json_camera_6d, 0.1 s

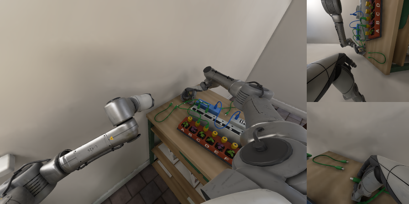R 230 2 893, -34 91 23, -79 -41 45, 12, tips 16 31 122, 18 71 123, 7 47 80, -11 43 71. L -59 10 632, -26 -1 97, -93 29 -24, 74, tips 9 10 133, 16 -113 134, 7 -47 81, -11 -44 71. Base. Head -28 42. Camera 607, 0 -74 -67
{"right": {"position": [0.230, 0.002, 0.893], "rotation": [-0.508, 0.032, -0.861, -0.793, -0.408, 0.453], "gripper": 0.012, "thumb": [0.016, 0.031, 0.122], "index": [0.018, 0.071, 0.123], "middle": [0.007, 0.047, 0.080], "ring": [-0.011, 0.043, 0.071]}, "left": {"position": [-0.059, 0.010, 0.632], "rotation": [0.279, 0.957, 0.083, -0.926, 0.291, -0.241], "gripper": 0.074, "thumb": [0.009, 0.010, 0.133], "index": [0.016, -0.113, 0.134], "middle": [0.007, -0.047, 0.081], "ring": [-0.011, -0.044, 0.071]}, "base": [0.000, 0.000, 0.000], "head": [-0.495, 0.733]}

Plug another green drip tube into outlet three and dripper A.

{"right": {"position": [0.230, 0.005, 0.895], "rotation": [-0.510, 0.032, -0.860, -0.791, -0.411, 0.453], "gripper": 0.012, "thumb": [0.016, 0.031, 0.122], "index": [0.018, 0.071, 0.124], "middle": [0.007, 0.047, 0.080], "ring": [-0.011, 0.043, 0.071]}, "left": {"position": [-0.059, 0.011, 0.632], "rotation": [0.279, 0.957, 0.084, -0.926, 0.291, -0.241], "gripper": 0.074, "thumb": [0.008, 0.010, 0.133], "index": [0.016, -0.112, 0.134], "middle": [0.007, -0.047, 0.081], "ring": [-0.011, -0.044, 0.071]}, "base": [0.000, 0.000, 0.000], "head": [-0.492, 0.733]}
